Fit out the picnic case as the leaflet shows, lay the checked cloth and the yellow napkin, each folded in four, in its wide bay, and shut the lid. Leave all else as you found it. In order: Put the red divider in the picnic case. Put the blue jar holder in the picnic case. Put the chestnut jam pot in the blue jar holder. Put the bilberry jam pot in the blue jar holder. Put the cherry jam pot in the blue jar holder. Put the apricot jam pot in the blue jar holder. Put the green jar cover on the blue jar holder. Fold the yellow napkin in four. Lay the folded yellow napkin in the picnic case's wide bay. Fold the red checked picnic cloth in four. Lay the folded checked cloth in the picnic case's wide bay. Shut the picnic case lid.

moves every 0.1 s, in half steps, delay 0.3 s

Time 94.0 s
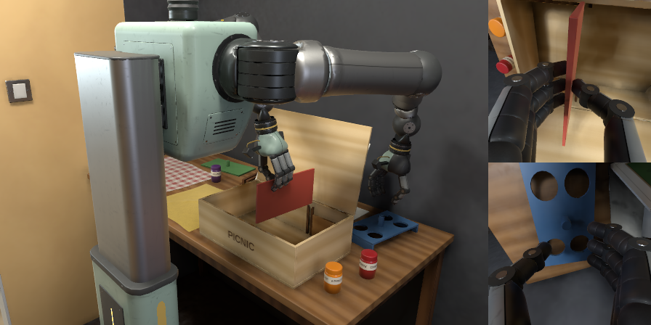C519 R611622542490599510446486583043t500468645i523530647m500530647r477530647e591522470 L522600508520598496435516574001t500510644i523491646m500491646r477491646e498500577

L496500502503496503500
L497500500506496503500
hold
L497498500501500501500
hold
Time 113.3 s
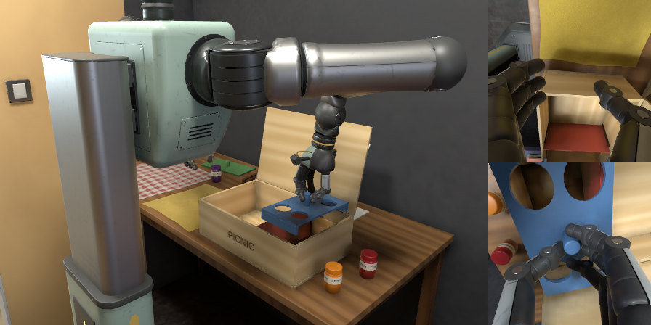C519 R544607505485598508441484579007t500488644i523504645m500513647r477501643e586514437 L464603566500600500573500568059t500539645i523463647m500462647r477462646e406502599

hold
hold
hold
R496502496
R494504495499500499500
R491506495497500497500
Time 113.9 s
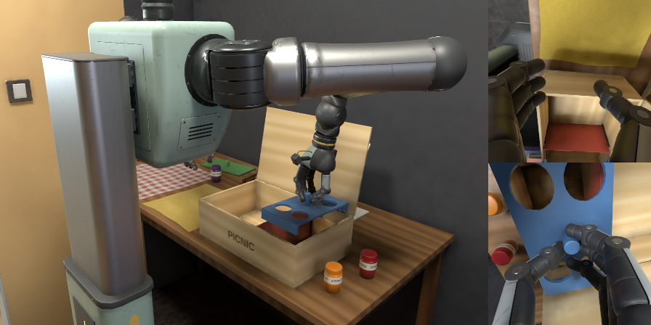C519 R545607505484598507441485579007t500488644i523504645m500513647r477501643e586514437 L464603566500600500573500568059t500539645i523463647m500462647r477462646e406502599

R494508497
R497510497
R500510497e499502504
R500508497e500502503
R499508499e503502503
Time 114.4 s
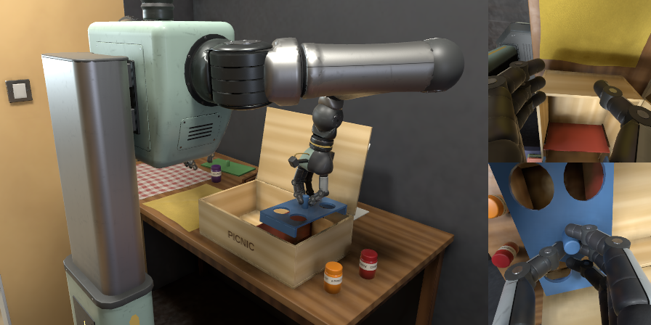C519 R543610505485599506441486579007t500488644i523504645m500513647r477501643e586515438 L464603566500600500573500568059t500539645i523463647m500462647r477462646e406502599

R497510497
R499510499
R500510497
R500508497
R501508499
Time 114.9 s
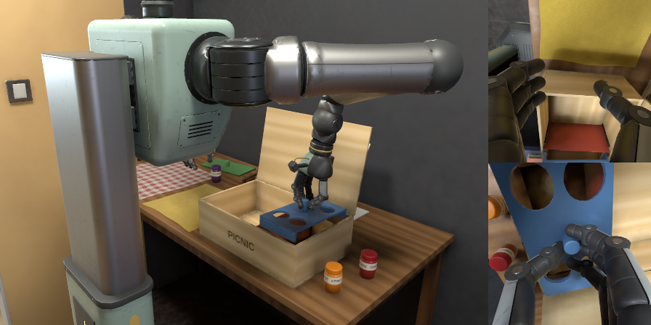C519 R543613505485599506441486579007t500488644i523504645m500513647r477501643e586516439 L464603566500600500573500568059t500539645i523463647m500462647r477462646e407502599

R503506503
R501504501501498499500
R497506497504498496500
R495508493505500494500
R497508494
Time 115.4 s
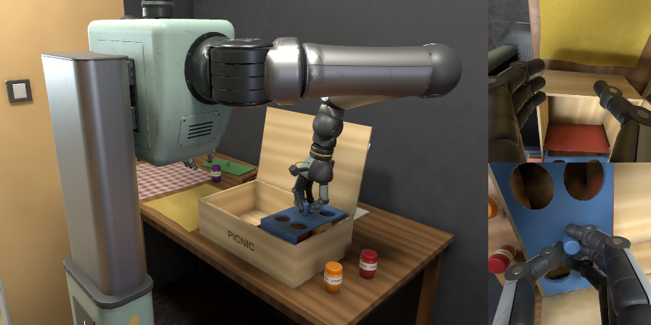C519 R544615505485599506440486579007t500488644i523504645m500513647r477501643e586518440 L464603566500600500573500568059t500539645i523463647m500462647r477462646e406502599

R497508497
R499508499501500499500
R500508497
R498510496
R500510497
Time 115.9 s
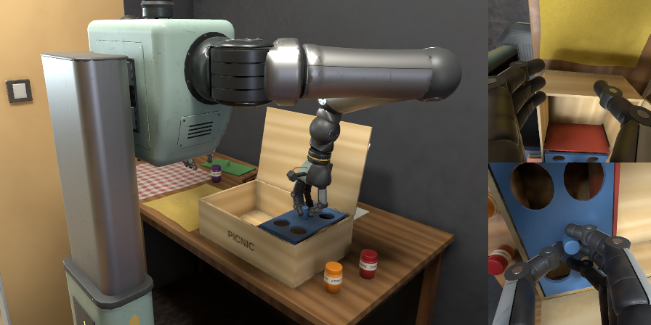C519 R543618505488599509440486579007t500488644i523504645m500513647r477501643e586519439 L464603566500600500573500568059t500539645i523463647m500462647r477462646e406502599

R499510499
R499510499
R499508499
R500508497
R498510496
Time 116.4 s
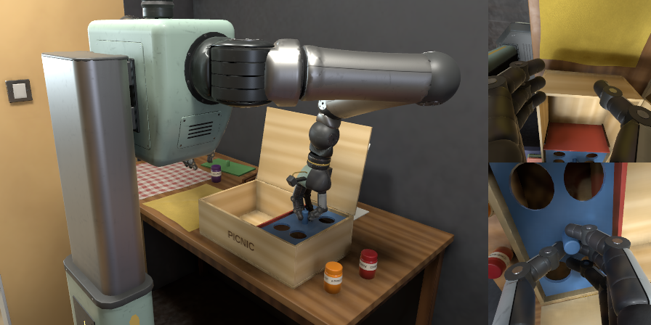C519 R543621505489599509440486579007t500488644i523504645m500513647r477501643e586521440 L464603566500600500573500568059t500539645i523463647m500462647r477462646e406502599

R498510496
R499508499
R499508499
hold
hold
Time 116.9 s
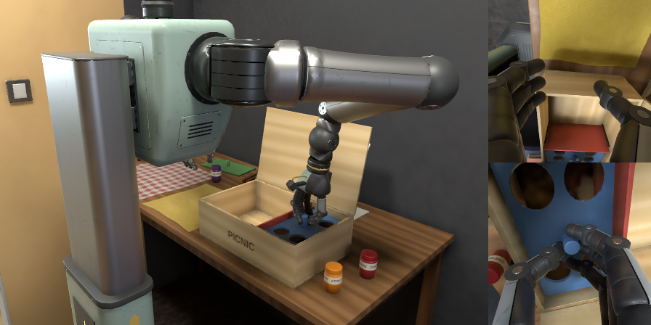C519 R543624505488599509440486579007t500488644i523504645m500513647r477501643e585523440 L464603566500600500573500568059t500539645i523463647m500462647r477462646e406502599

hold
R500518497
R499538499
R499546499500500503500i500498500m500484493e498522509
R500542497
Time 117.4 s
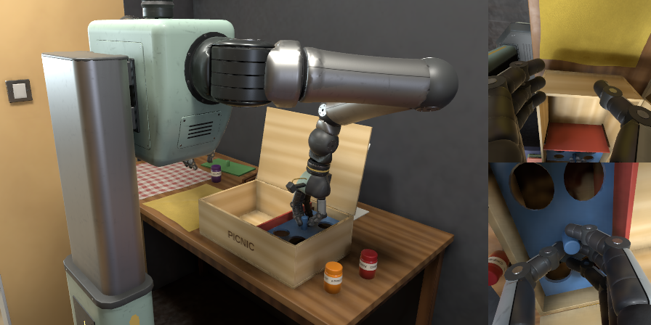C519 R543626505489599509440486579007t500488644i523504645m500513647r477501643e585525440 L464603566500600500573500568059t500539645i523463647m500462647r477462646e406502599

R499534499
R497526497
R500520497
R500516497
R499508499
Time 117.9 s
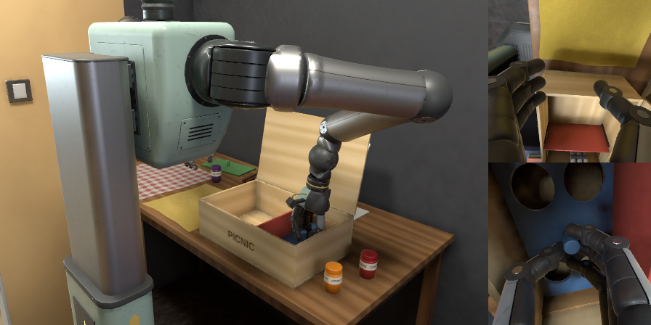C519 R543637505487599509440485579007t500488644i523504646m500513647r477501643e584531442 L464603566500600500573500568059t500539645i523463647m500462647r477462646e406502599

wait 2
Rt500508497m500488495
Rt500503499i500499500m500496499
Rt500499500i500501500m500501500
Rr500501500
Rt500499500i500501500r500502500
Ri500502500m500500499
Rt500497500i500504500m500502500r500504501
Rt500493499i500511500m500506499r500511501
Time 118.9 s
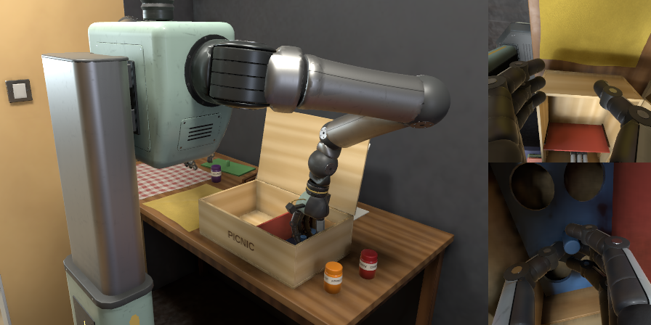C519 R543640505487599509440485579011t500486645i523505646m500515647r477502643e584532442 L464603566500600500573500568059t500539645i523463647m500462647r477462646e406502599

Rt500487499i500517499m500510499r500516502
Rt500487500i500520500m500512500r500518503
R500500497t500488500m500510500r500516502
Rt500489500i500508501m500505500
Rt500490501m500501500
Rt500491500m500498500r500503500
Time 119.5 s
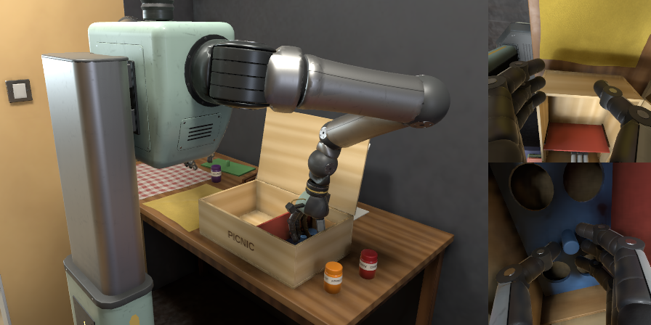C519 R543640505487599509440485579030t500477644i523522646m500525647r477518646e584532442 L464603566500600500573500568059t500539645i523463647m500462647r477462646e406502599

R505494491t500491500
R505468491t500492500i500499500m500499500
R505436491
R504408493t500494500
R507392490e508434483
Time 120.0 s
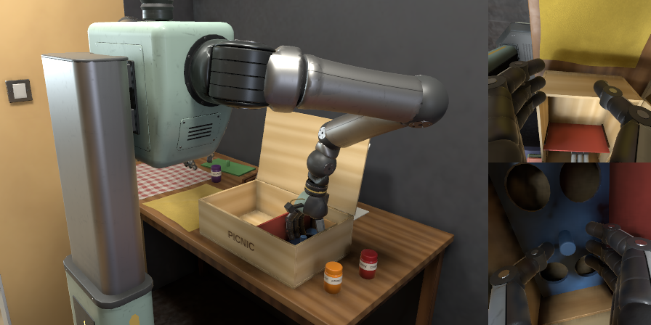C519 R542639506487599509440485579039t500471645i523528647m500527647r477526646e584531442 L464603567500600500573500568059t500539645i523463647m500462647r477462646e406502599

R523392483t500502500e508432464
R545406471t500506500e504440445
R573436455
R594468445
R605484438
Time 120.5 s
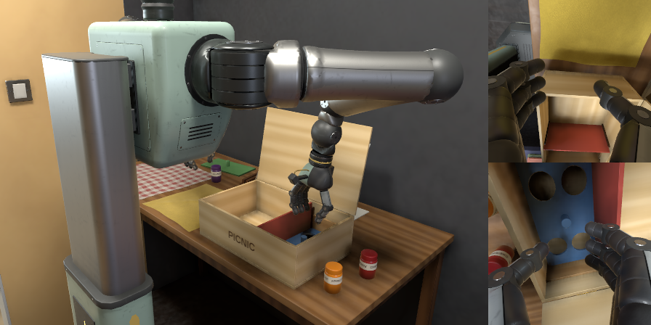C519 R547614503488599509440485579043t500466645i523527647m500527647r477527646e586515432 L464603566500600500573500568059t500539645i523463647m500462647r477462646e406502599

R605484438
R595486443500500500500
R585486451e491492454
R566488460500500500500e493490469
R548492471
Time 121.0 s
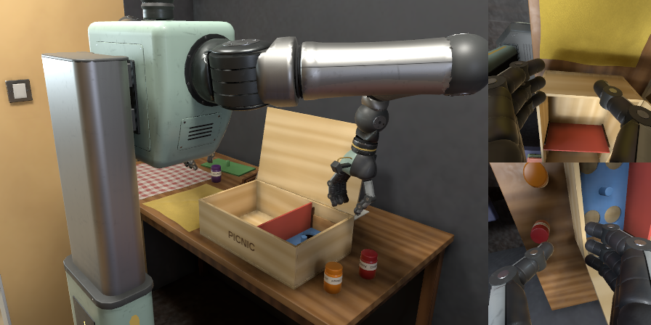C519 R573606488488599509440485579038t500471645i523527647m500527647r477527646e585513410 L465603566500600500573500568059t500539645i523463647m500462647r477462646e406502599

R526496483
hold
hold
R497498500
hold
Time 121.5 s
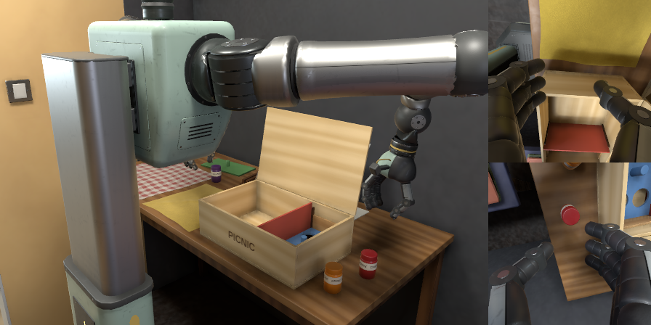C519 R588604480487599509440485578038t500471645i523527647m500527647r477527646e583511404 L465603566500600500573500568059t500539645i523463647m500462647r477462646e406502599

hold
R501498501501478499500t500497500i500504500m500504500r500504500 L517478499t500503500i500496500m500496500r500497500
R506498505503456497500t500493500i500508500m500507500r500508500 L540454501t500507500i500493500m500493500r500493500
R509498505503448497500t500490500i500511500m500510500r500511500 L558434502t500510500i500490500m500490500r500490500
R509500505503446497500t500490500i500510500m500509500r500510500 L568424502501500499500t500512500i500488500m500489500r500488500
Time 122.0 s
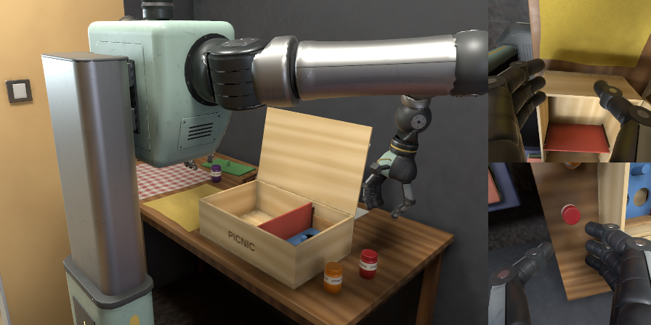C519 R588604481488599509435485574039t500471645i523527647m500527647r477527646e583511405 L466602566500600500573500568060t500540645i523462647m500462647r477462646e407501599

R507498504503446497500m500507500 L577416502t500513500i500488500m500488500r500488500e554442485
R506496505503446497500i500503500e504486525 L579410502t500513500i500488500m500488500r500488500e560424473
R506496505504446496500e503484527 L578408501t500513500i500488500m500488500r500488500e557422468
R507498504503446494500 L579408502500500497500t500513500i500488500m500488500r500488500e552424461
R507500504501446496500 L581410503t500511500i500489499m500489499r500489500e552426455
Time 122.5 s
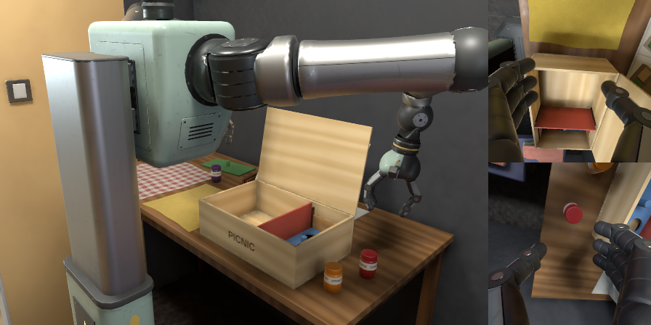C519 R590604482487599504406487532060t500460645i523539647m500538647r477539646e585509411 L485581567500600501573499568090t500554645i523446647m500446647r477446647e421486595

R506498505503446497500 L580412505t500509499e556440456
R506498505504446496500 L585418504t500505500e564448453
R506498505504446496500 L594428504501500499500e574448443
R506498505503446497500 L604444505e586464441
R507498504503446497500 L611462506e598486446
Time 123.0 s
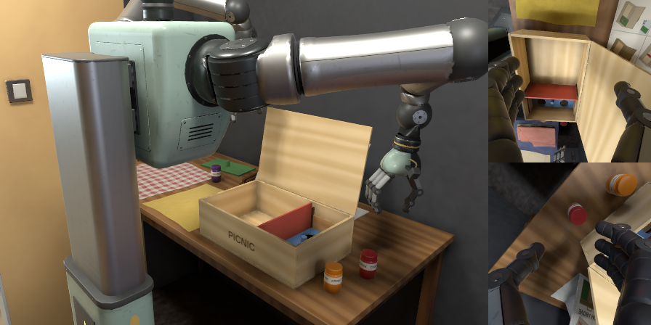C519 R592604484490599501401490487062t500460645i523539647m500539647r477539646e585506416 L505559568501600501573499568117t500568645i523433647m500433646r477432647e436467583

R506498505503446497500 L614486506501500499500e607506448
R507498507503446494500 L618502507e611520444
R506498505503446494500 L618514507503500497500
R505496507503446497500 L614518506
R503498506503448497500 L602520507
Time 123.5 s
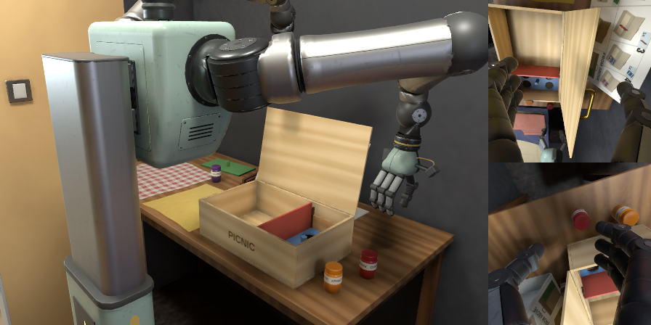C519 R595604485494600499424495436062t500460645i523539647m500539647r477539646e585504419 L539549570501600501573498568120t500570645i523432646m500432646r477432647e462464567

R504498504503446497500 L592518506
R504496504503446497500 L574514505
R505496507503450497500 L554508503501500496500
R500496506501468496500 L526502502
L503500503
